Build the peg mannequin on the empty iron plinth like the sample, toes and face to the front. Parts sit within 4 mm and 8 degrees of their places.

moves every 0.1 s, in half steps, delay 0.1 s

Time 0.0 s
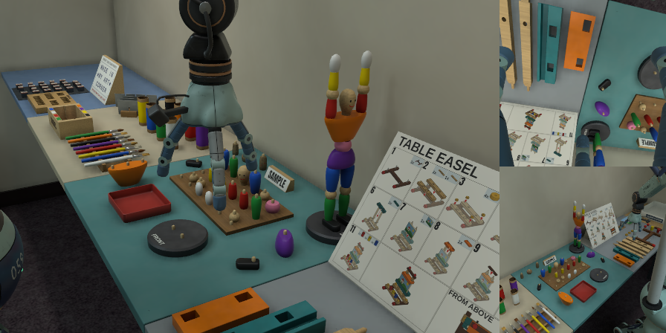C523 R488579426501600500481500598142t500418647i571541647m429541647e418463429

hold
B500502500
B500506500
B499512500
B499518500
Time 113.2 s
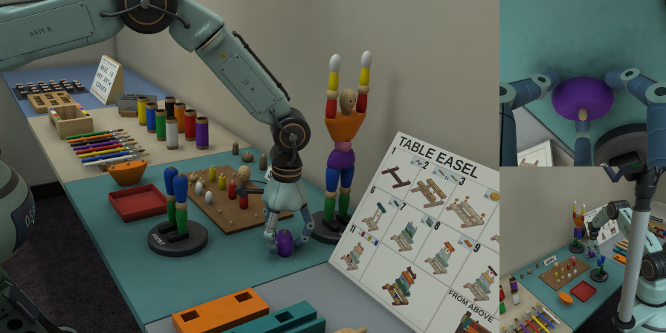C523 R521642482499600500552500586051t500466647i529517647m471517647e457520478

Rt500505500i495497500m505497500
Rt500505500i499500500m501500500
Rt500503499i495498498m505497498
Rt500504498i493496497m508495497
hold
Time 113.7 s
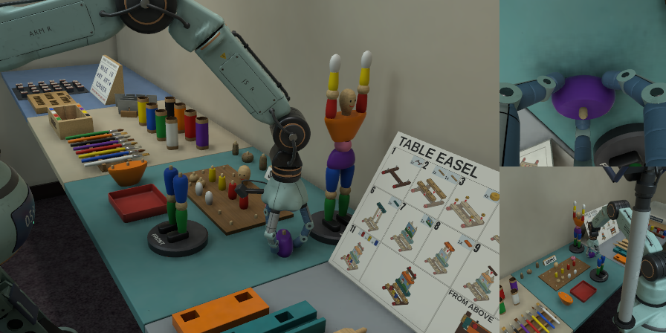C523 R521641482500600500552500586046t500470647i527515647m473516648e457520478

Ri494498498
Rm507496497
hold
hold
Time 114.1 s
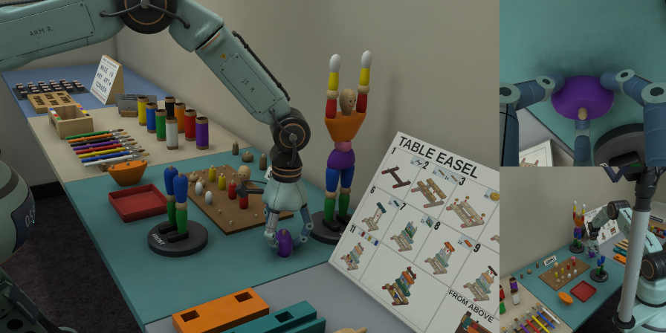C523 R521641482499600500552500586044t500470646i526514646m474515647e457520478

R497480501
R491454501500498500500
R472426504500492500500
R450404505500486500500
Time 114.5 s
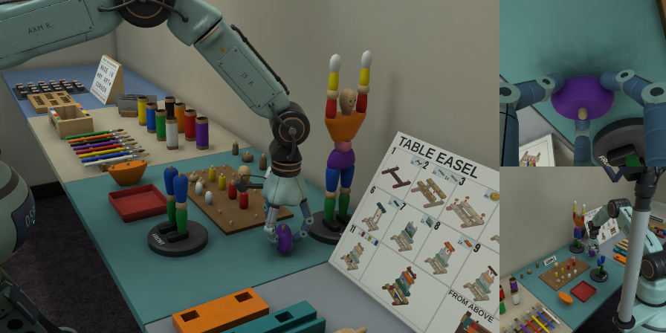C523 R520637482500600500551500586044t500470646i526514646m474515647e456516478

R431396508500478500500i494500499
R418398508500470500500
R411402510499466502500
R409404509499462502500
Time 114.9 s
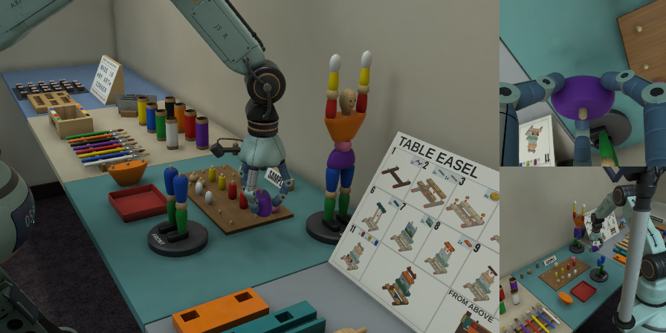C523 R507616484501600500537500593044t500470646i526515647m473515647e443493479

R405408510499462502500
R399412508499464502500
R393426508501468504500
R392448510501472504500
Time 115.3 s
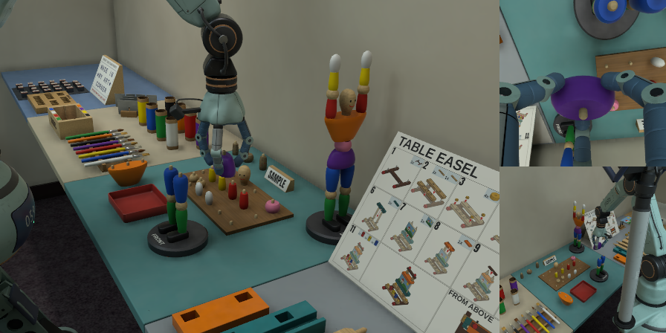C523 R486596486501600500511500599044t500470646i526515647m473515647e423473479

R405486510499480502500
R424518508499488502500
R459530504
R485528502
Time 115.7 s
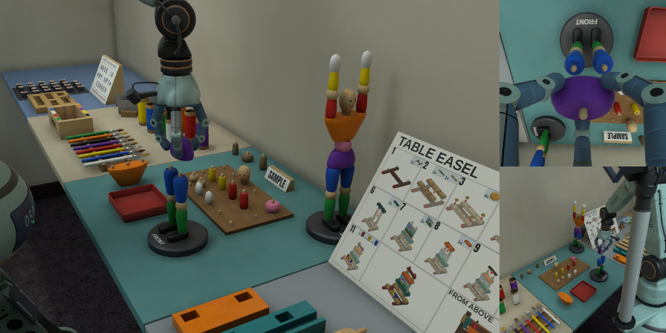C523 R466591488501600500495500600044t500470646i526515647m473515647e408464478

R497518501
hold
hold
hold
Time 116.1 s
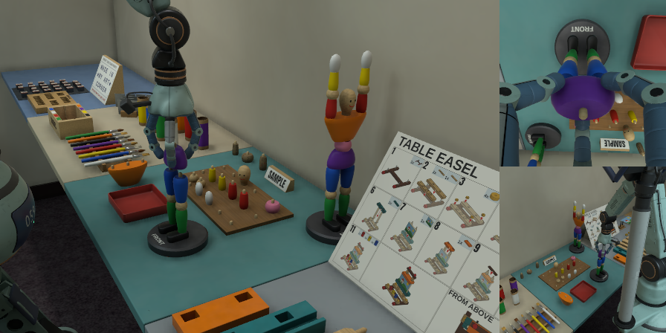C523 R464596488500600500495500600044t500470646i526515647m473515647e410465479

R501502498500498500500
R501504498500496500500t500503499i494499498m508497498
R500508500500496500500
R500510500
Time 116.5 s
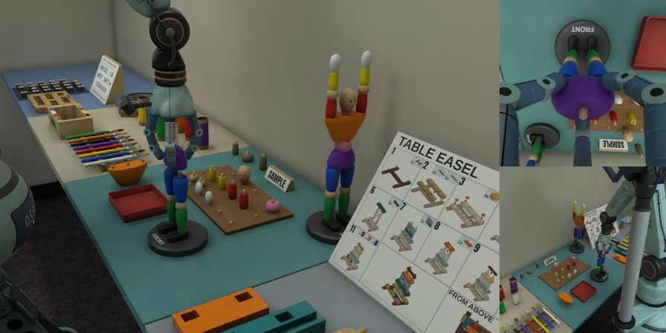C523 R464596488500600500493500600044t500470646i526515647m473515647e411465479

R500510500
R500508500
R500508500
R500508500
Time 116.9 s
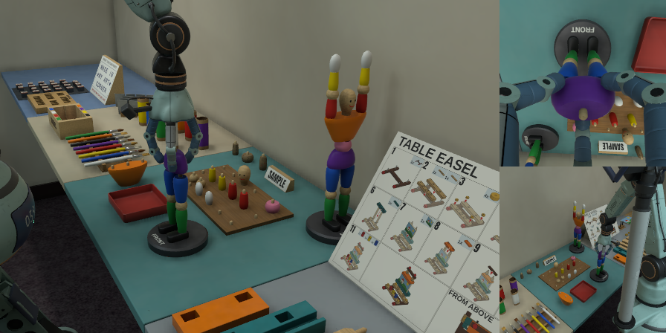C523 R464598488500600500493500600044t500470646i526515646m473515647e412466479

R500508500
R500510500
hold
hold
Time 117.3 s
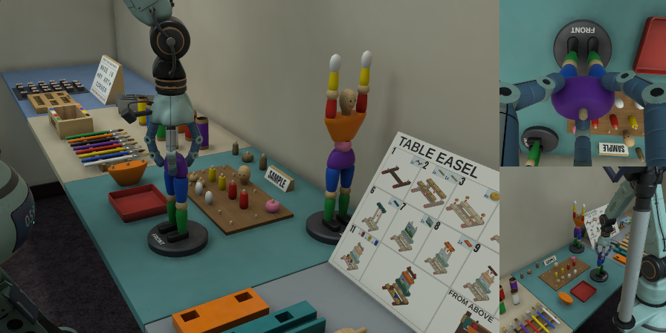C523 R464600488500600500493500600044t500470646i526515646m473515647e414467479

R498500499
hold
R500500500
Rt500501500i497500500m504498499
Rt500501500i499500500m501500500
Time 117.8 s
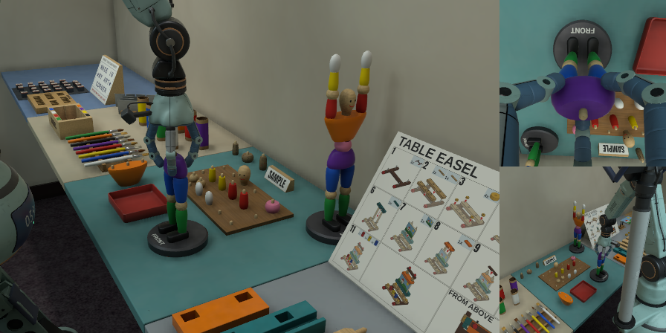C523 R464600488500600500493500600044t500470646i526515646m473515647e414467479

Rt500498500i502501500m498501500
Rt500496500i504502500m496502500
Rt500491500i507504500m493504500
Rt500493500
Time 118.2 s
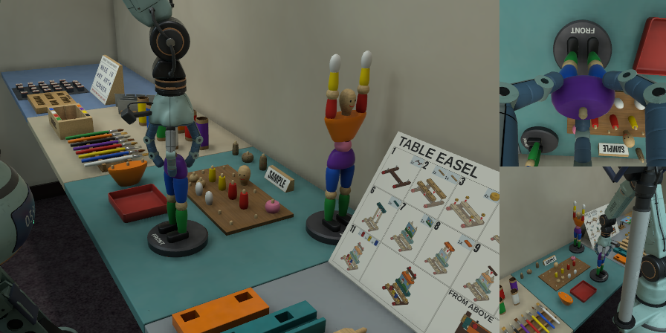C523 R464600488500600500493500600050t500468646i529516647m470517647e414467479

Rt500495500m496502499
Rm499501499
R500498500
R500494500
R500482500
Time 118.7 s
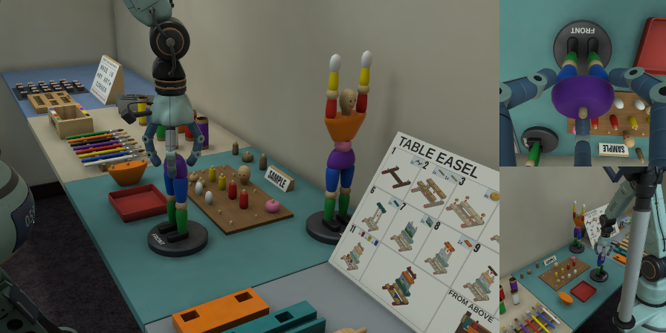C523 R464600488500600500493500600062t500461646i534519647m466520646e414467479

R500464500
R500456500
R500458500
R500468500
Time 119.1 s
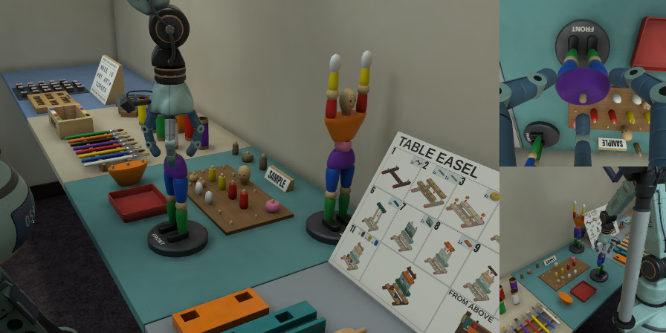C523 R464594488500600500493500600062t500461646i534519647m466520646e409464478

hold
hold
R502500501
hold
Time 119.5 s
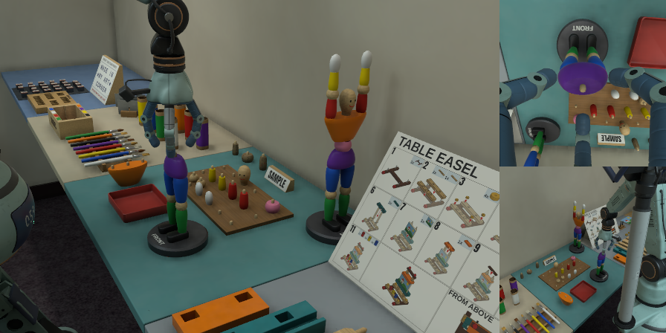C523 R464589488500600500493500600062t500461646i534519647m466520646e406463478

R504490501m501499500
R511474505
R531468520
R563476539
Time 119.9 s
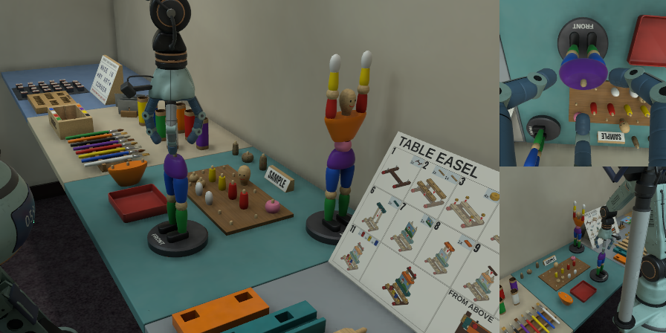C523 R465587489500600500493500600062t500461646i534519647m467519646e405462478

R588502555
R599534560
R597560559
R593576556
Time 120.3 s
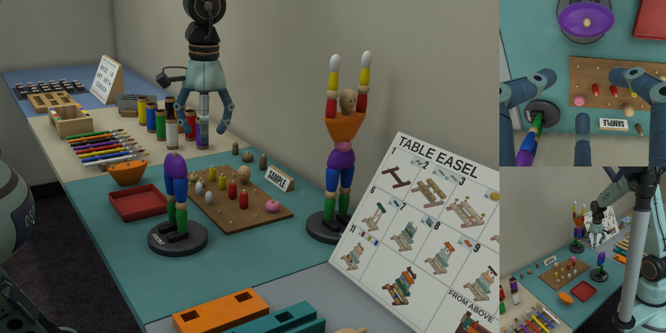C523 R482587499499600499493500600061t500461646i534519647m467519646e417469483

R588586555
R584590553
R583594551
R581594548
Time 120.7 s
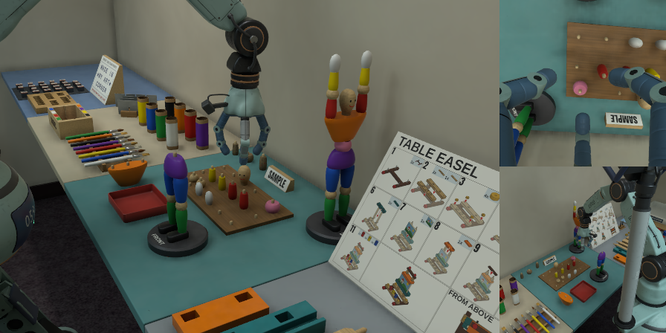C523 R501604511499600499493501600061t500461646i534519647m467519646e437488491

R569592540
R551586531
R532570518
R514548509
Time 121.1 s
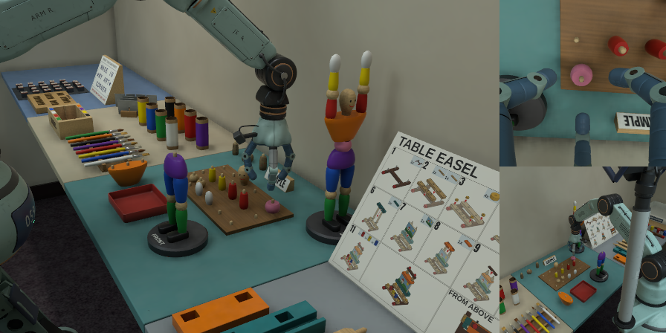C523 R516624520499600499493501600061t500461646i534519647m467519646e450511497

R504528501
R500512500
hold
hold
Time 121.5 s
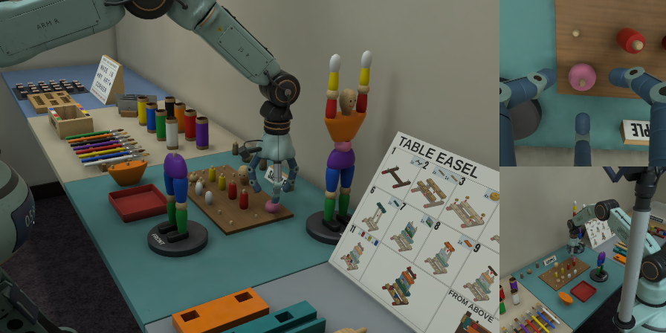C523 R518631521500600500493500600061t500461646i534519647m467519646e452517498

hold
R501512498t500504500i495497499m504498500
R501524498
R501532498t500504500i495497500m504498500
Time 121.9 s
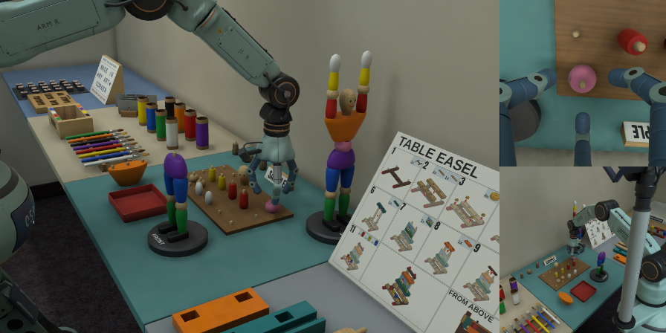C523 R518633520500600500493500600057t500463646i532518646m468518646e452517498

R500534500t500504500i496498500m504498500
R500530500t500504500i497498500m504498500
R500520500t500504500i496498500m504498500
R500510500t500504500i496498500m504498500
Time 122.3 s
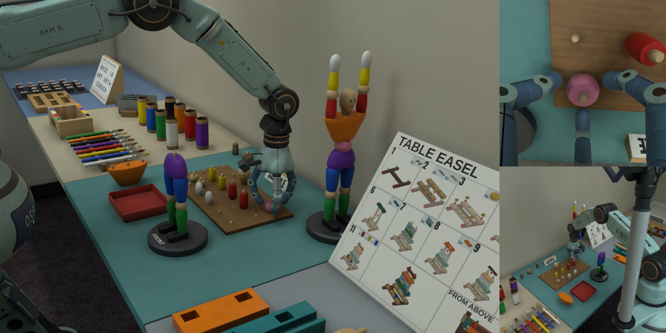C523 R518639520500600500493500600047t500468646i527516646m473516646e453522499

Rt500504500i496498500m504498500
R500500500t500504500i496498500m504498500
Rt500504500i496498500m504498500
Rt500504500i496498500m503498500
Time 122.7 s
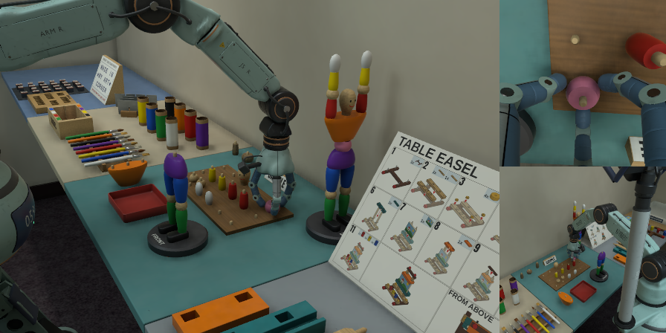C523 R518640520500600500493500600037t500473646i523513646m477513646e454523499

Rt500504500i496498500m504498500
Rt500499500i500499500m500499500
Rt500502499i496497498m504497498
hold
Rt500504499
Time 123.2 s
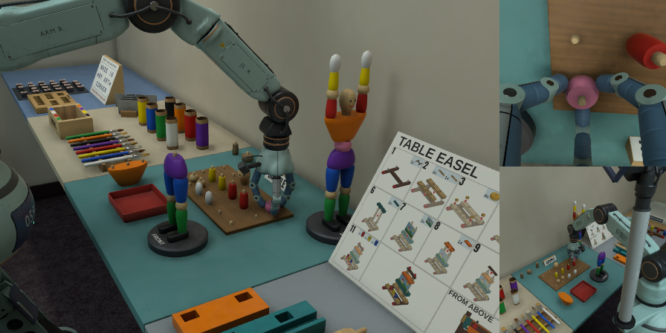C523 R518640520500600500493500600033t500474646i521512646m479512646e454523499

Rt500504499
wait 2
R498480499m504498499
R495458496
R481430488
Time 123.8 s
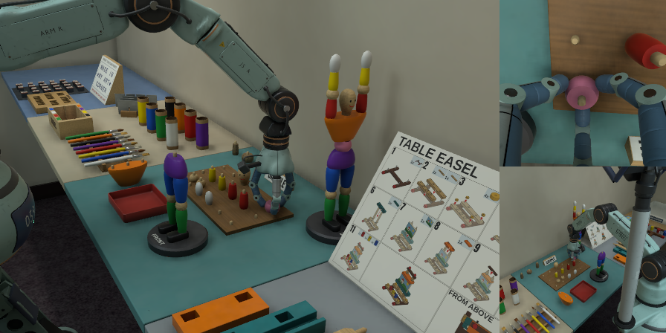C523 R518638520500600500493500600032t500475646i521512646m479512646e453522499

R463410478
R447400469
R436402463
R429404459
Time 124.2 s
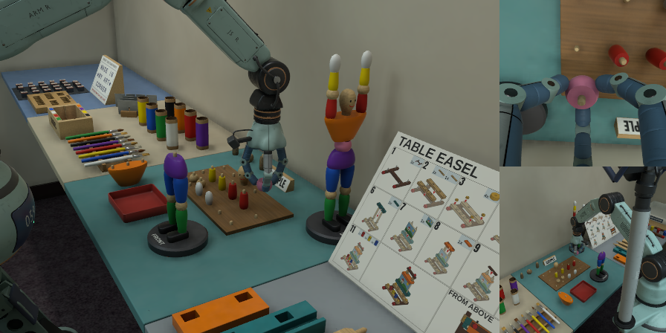C523 R511620516501600500493500600032t500475646i521512646m479512646e446503495

R428406456
R426406454
R424408455
R422410455
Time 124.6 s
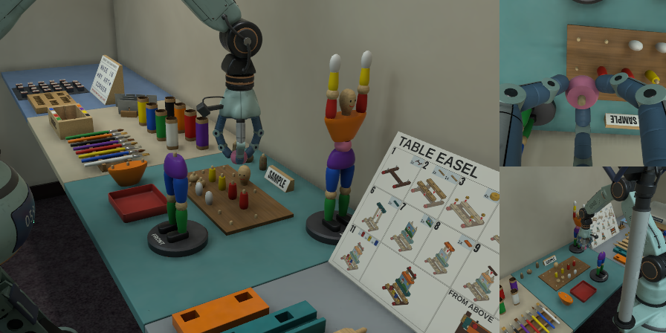C523 R495600507501600500493500600032t500475646i521512646m480512646e431481488

R421418450
R416436447
R412458445
R423494453
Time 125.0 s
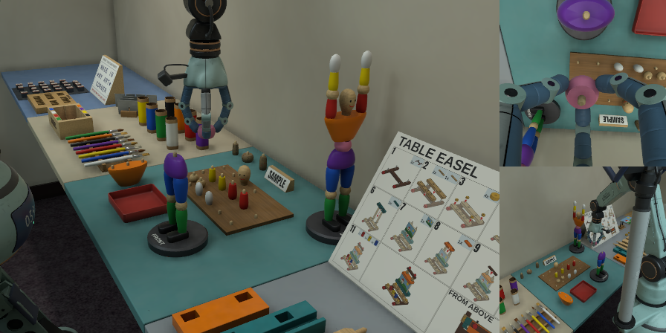C523 R478583497501600500493500600032t500475646i521512646m480512646e411466481

R444524466
R471532480
R490526493
R496516499i496499499
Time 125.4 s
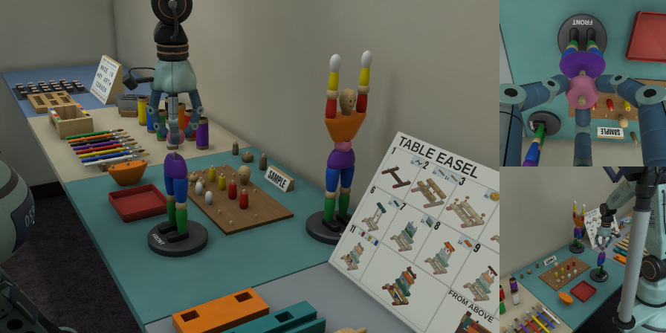C523 R466585489500600500493500600032t500475646i521512646m480512646e404462478

hold
R500500500
hold
hold
R500504500
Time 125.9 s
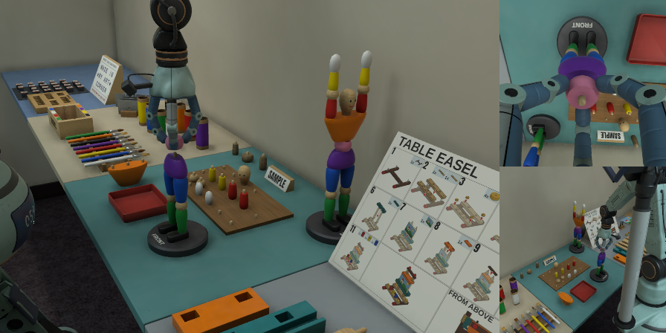C523 R465587489500600500493500600032t500475646i520512646m479512646e405462478

R500506500
R502508501
R502510501
R500510500
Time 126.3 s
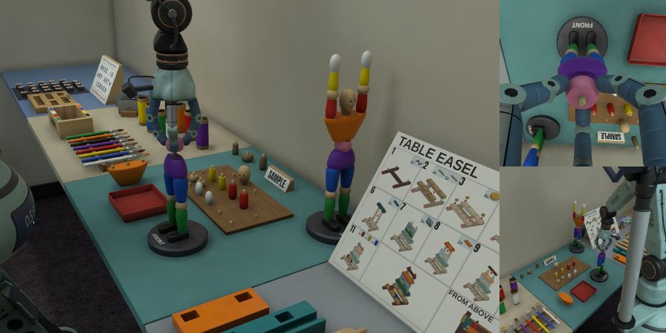C523 R465588489500600500493500600032t500475646i520512646m479512646e406463478

R498508499
R498508499
R500508500
R500508500
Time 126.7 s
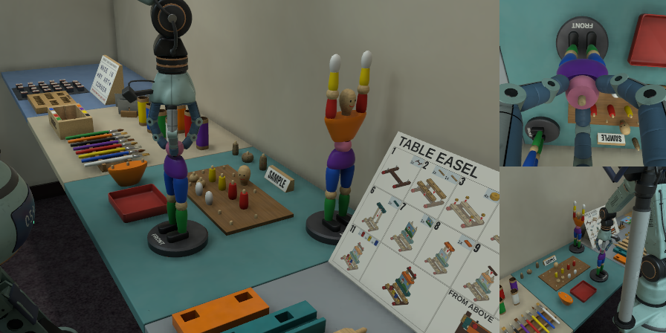C523 R465590489500600500493500600032t500475646i520512646m479512646e407463478

R500508500
R500506500
hold
hold
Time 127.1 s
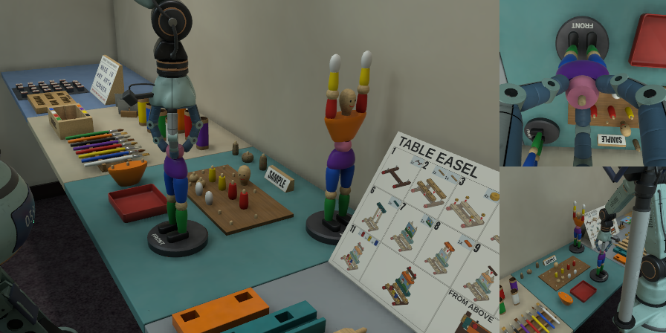C523 R465592489500600500493500600032t500475646i520512646m479512646e408464479

Ri497498499m503498499
Rt500501500i499499500m501499500
Rt500499500i501501500m499501500
Rt500497500i503502500m497502500
Rt500495500i504503500m496503500
hold
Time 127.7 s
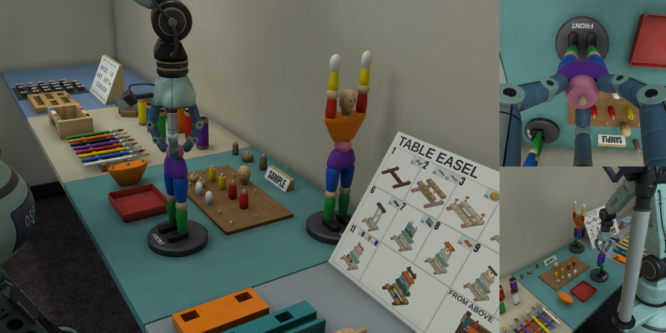C523 R465592489500600500493500600036t500473646i522513646m478513647e408464479

Ri503502500m497502500
Ri502501500
R500498500
R500496500i501500500m499500500
R500490500
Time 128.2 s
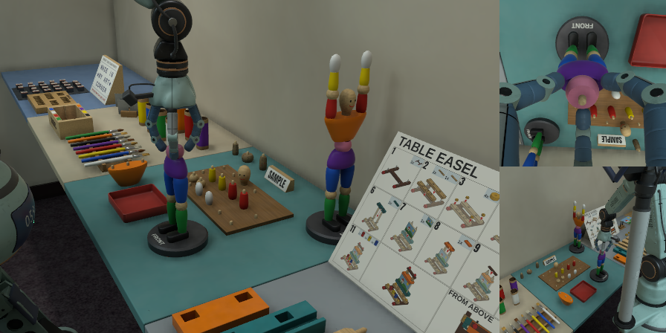C523 R465592489500600500493500600044t500470647i526515647m474516647e408464479

R500480500
R500472500
R500470500
R500472500
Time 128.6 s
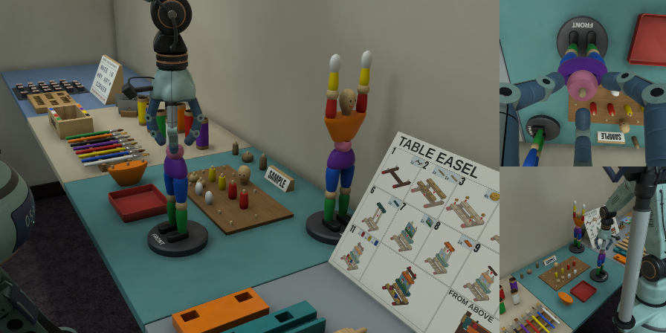C523 R465588489500600500493500600045t500470647i526515647m474515647e405463478

R500482500
hold
hold
R498482508t500494500i505503500m495503500
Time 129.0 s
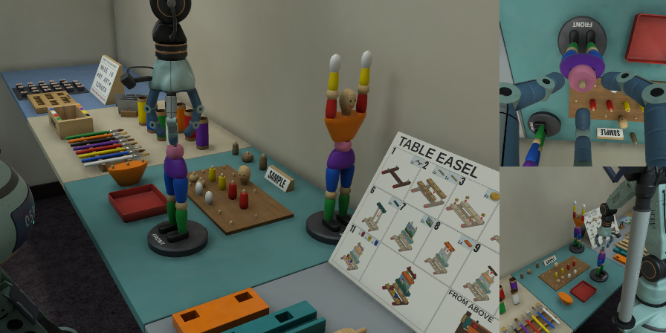C523 R465584489500600500493500600045t500470647i526515647m474515647e403462477

R490464520500498500500t500482500i515509500m485509500
R471464547500484500500t500482500i515509500m485509500
R453478577500470500500
R442506597500454500500
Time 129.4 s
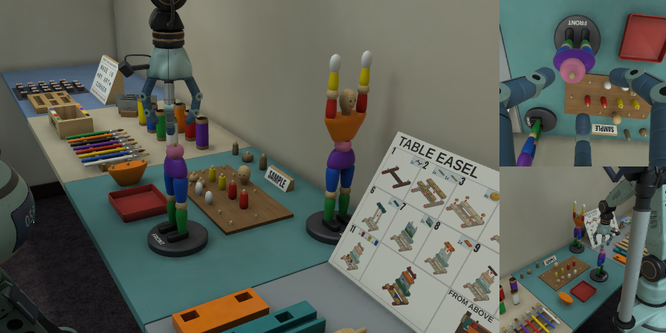C523 R462578494500600500488500599070t500456647i537522647m463522647e397460478

R441534603502440501500
R441556601501430503500m499500500
R442566597501424503500i501500500
R445570596502420501500
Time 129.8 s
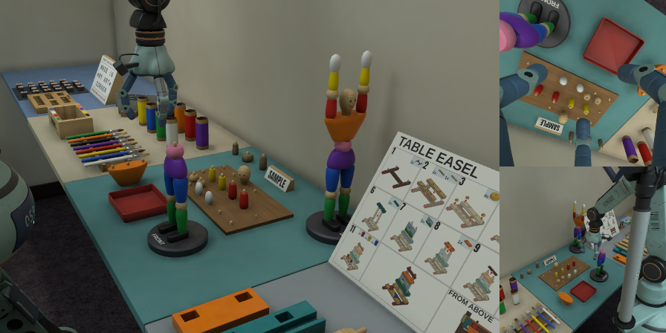C523 R450584516500600499448501586081t500451647i542524647m458525647e397460483

R442572597502418501500
R442574597502420501500
R443576595502424501500
R444578592504432501500
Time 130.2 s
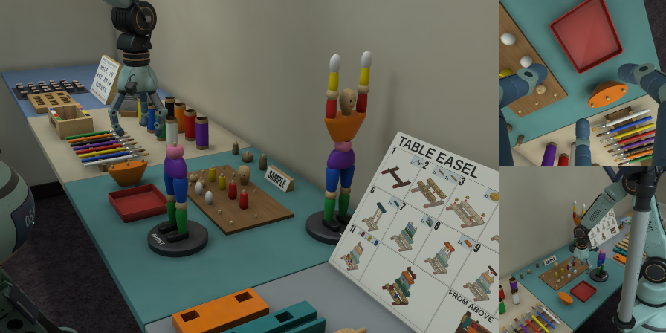C523 R437599537501600499409501542081t500451647i542524647m458524647e404466498

R448580586503440503500
R460580569502456501500
R473574546502474501500
R485558522502488501500
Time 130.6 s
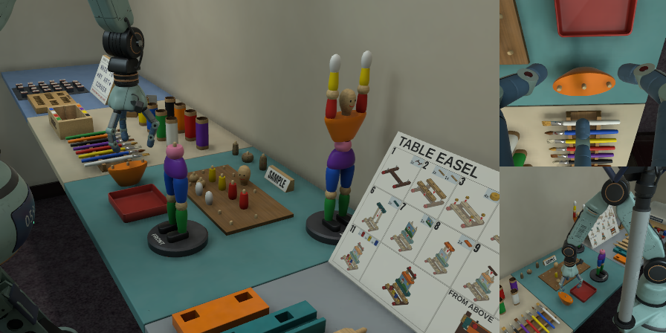C523 R427616555500600499400500499081t500451647i542524647m458524647e407477517

R496538507
R500518500
R500506500
hold
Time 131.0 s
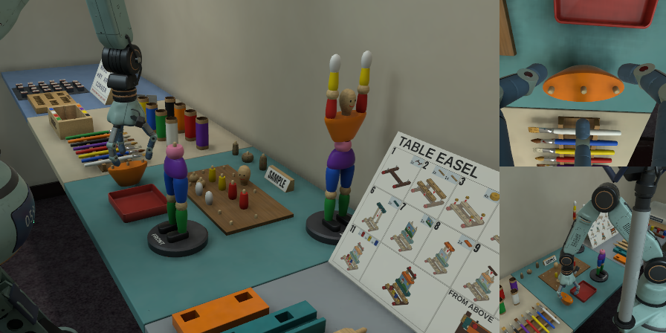C523 R425625558500600500400500494081t500451647i542524647m458524647e410483524

hold
R499512502t500505500i496498500m504498500
R497524501
R497532501t500505500i496497500m504497500
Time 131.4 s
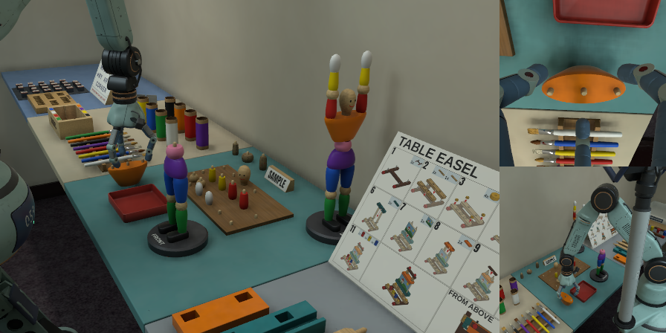C523 R425627559500600500400500494078t500453647i541524647m459523647e410484525

R499534502t500505500i496497500m504497500
R499528502t500505500i496497500m504497500
R499520502t500505500i495498500m505498500
Rt500505500i495498500m505498500
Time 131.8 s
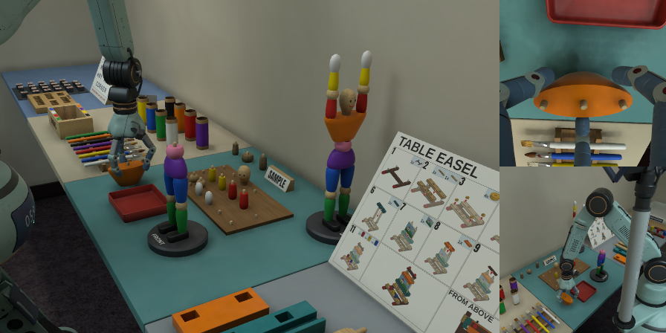C523 R424633559500600500400500494066t500459647i536520647m464520647e412489528

Rt500505500i495498500m505498500
R501500498t500505500i496497500m505497500
Rt500505500i496497500m505497500
Rt500505500i500499500m500499500
